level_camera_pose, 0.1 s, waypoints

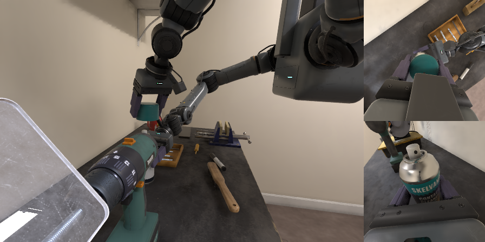R -107 251 573, -37 31 -87, -92 0 39, 69. L -99 103 581, -28 89 37, 80 0 60, 67. Camera 324, 1 21 98, 100 -5 0
R473563393463531413408500539069 L475526395472589537580500560067

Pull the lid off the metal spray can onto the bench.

R473563393463531413408500539059 L487527387473589536580500560057
